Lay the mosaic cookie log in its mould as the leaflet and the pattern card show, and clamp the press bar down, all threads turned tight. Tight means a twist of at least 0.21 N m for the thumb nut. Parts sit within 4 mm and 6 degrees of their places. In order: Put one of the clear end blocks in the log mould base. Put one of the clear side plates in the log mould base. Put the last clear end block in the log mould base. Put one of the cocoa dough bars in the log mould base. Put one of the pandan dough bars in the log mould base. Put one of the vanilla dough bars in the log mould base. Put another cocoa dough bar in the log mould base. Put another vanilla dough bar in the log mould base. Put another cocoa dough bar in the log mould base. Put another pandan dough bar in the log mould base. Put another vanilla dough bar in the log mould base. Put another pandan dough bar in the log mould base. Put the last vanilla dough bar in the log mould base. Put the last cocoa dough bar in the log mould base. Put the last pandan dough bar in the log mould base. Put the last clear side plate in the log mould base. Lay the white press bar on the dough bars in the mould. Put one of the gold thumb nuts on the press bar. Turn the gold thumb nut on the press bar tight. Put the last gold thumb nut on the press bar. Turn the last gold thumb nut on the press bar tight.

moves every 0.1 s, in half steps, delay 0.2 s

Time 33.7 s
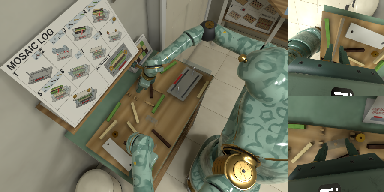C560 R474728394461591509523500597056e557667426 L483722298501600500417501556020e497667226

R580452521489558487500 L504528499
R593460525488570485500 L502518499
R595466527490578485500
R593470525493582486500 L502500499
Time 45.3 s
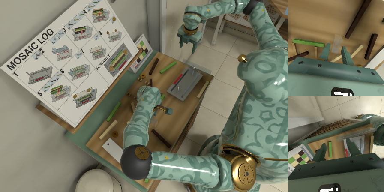C560 R540710438500600501580500440064e609660457 L490726347500600500443500418036e484642280

L502512499
hold
hold
hold
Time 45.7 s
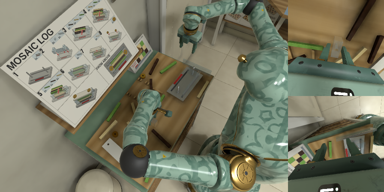C560 R540710438500600501580500440064e609660457 L490731347500600500443500418036e483645281

L500498500500498500479
hold
hold
hold
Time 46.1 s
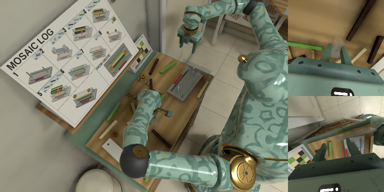C560 R540710438500600501580500439064e609660457 L490731347500600501444500417023e483645281

hold
L502488499
L503472503
L514450516500502500500
L532434535
L554432559500502500500
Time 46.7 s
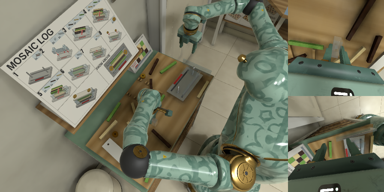C560 R540710438500600501580500440064e609660457 L490727347500600501444500417023e484642281

L570438579500502500500
L579446586497504499500
L579450588
L577456587502504499500
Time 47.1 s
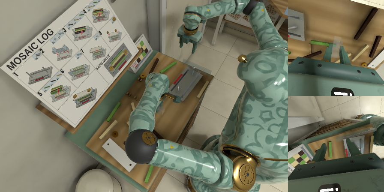C560 R540710438501600501580500439064e609660457 L500715358500600500443500418023e488635291

L574464584502504499500
L563480573
L552494560
L533510537
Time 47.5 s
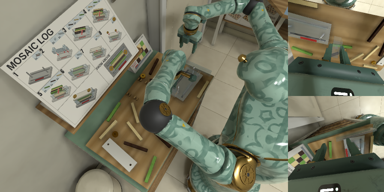C560 R540710438501600501580500440064e609660457 L519705379500600499440500420023e501630314

L517518517
L507514506
hold
hold
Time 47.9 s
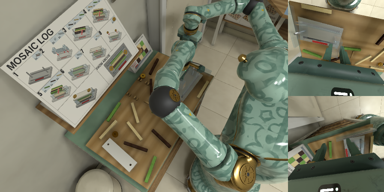C560 R540710438500600501580500440064e609660457 L525707386501600499440500420023e504631319

hold
hold
L499500498
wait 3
L498500501500502500500
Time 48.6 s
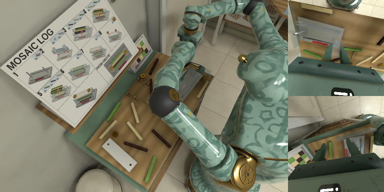C560 R540710438500600501580500439064e609660457 L525708386501600500440500420023e504632320

L496502501
L498512501
L500520500
L502522499
L502518499
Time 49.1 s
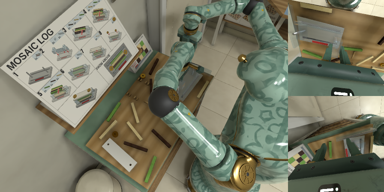C560 R540710438500600501580500439064e609660457 L525709386501600500440500420023e503633320

L502514499
L500510500
L499506498
hold
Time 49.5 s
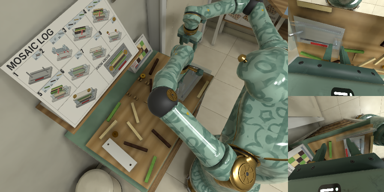C560 R540710438500600501580500439064e609660457 L525714386501600500440500420023e503635321

hold
L502498499
hold
hold
L502498499
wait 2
L502528499e502510512
L502556499
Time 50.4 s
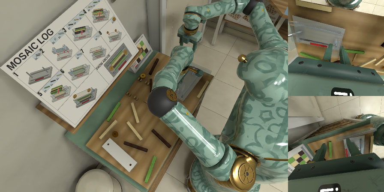C560 R540710438500600501580500439064e609660457 L525715386501600500440500420023e502635321

L502558499
R500500500 L502542499
L502522499
hold
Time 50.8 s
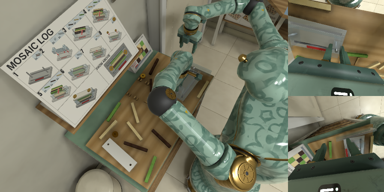C560 R540710438500600501580500439064e609660457 L525724386501600499440500420023e502639324

hold
hold
R502498499500500500460 L502500499500502500510
R502498499500500500460 L502500499500502500509
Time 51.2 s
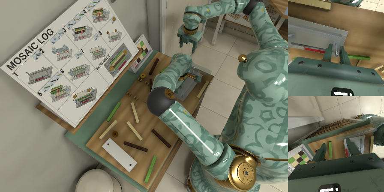C560 R539710438500600501580500440064e609660457 L525727386501600500440500420023e502641324

R500498500500500500474
hold
L499492498
L499480498
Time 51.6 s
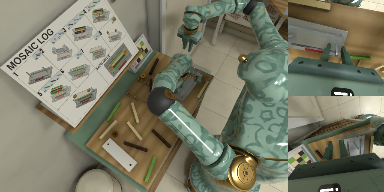C560 R539710438501600500580500440020e609660457 L525727386501600500439500421032e502641324

R497492492 L500460500
R487482483500496500500 L500438500
R468480465500488500500 L493426481503504501500
R446490441500482500500 L481428447504514499500
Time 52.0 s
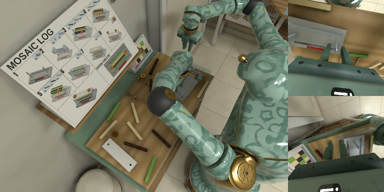C560 R539709438501600500580500440020e609660457 L525721386500600500439500421032e502639323

R429506422500476500500 L469446417508526497500
R419518415500470500500 L462472397511534496500
R419526413501466502500 L461494389512538498500
R419530413499464503500 L461506389512542498500
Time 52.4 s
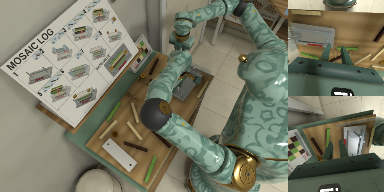C560 R527708425501600501588499452020e596658453 L520708374502600504429504430032e497631309

R419534413499462503500 L462514390515546499500
R421536412498462501500 L462518390515548501500
R422536416499466503500 L464520390516550503500
R426536421499470503500 L464520392517550505500
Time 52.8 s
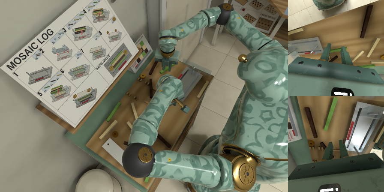C560 R509715407501600500597499477020e575660443 L511709351506599514411511456032e486638280

R436536430499476503500 L465524394517548505500
R447534443499482503500 L465526394517546506500
R462530461501488502500 L463526394518546508500
R479528478501494502500 L464528392518544508500
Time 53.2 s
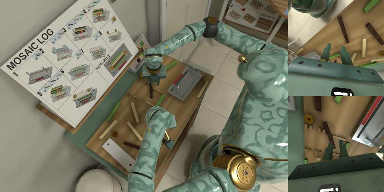C560 R494723391501600499600499497020e559664428 L503714329510596525401512491032e486654247

R490520489 L465530394515540507500
L464530398514534508500
L468530407511528507500
L473530422508522505500
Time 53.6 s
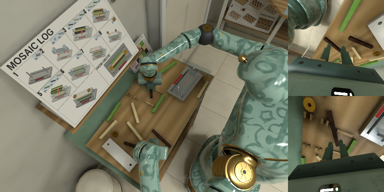C560 R490728386500600500600500501020e554667421 L494719306513593534403506523032e504669220

L481528443504514505500e549522476
L489526464e529518485
L495518481
L499510492500500500500
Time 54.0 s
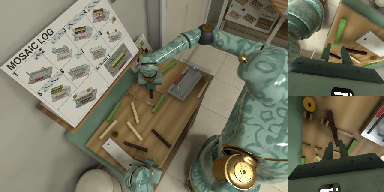C560 R490728386500600500600500501020e554668421 L489726291515591538407500536032e519676208

hold
hold
hold
R502512499 L499510498500500500488
R504524499 L499522498499500498500
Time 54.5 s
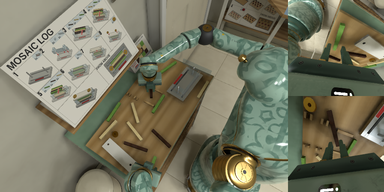C560 R490728386500600500600500501020e554668421 L488727290515591538407500536032e520676208

R504530499 L499528498
R502528499e500526500 L500526500
R502524499 L502522499
R502518499 L502518499
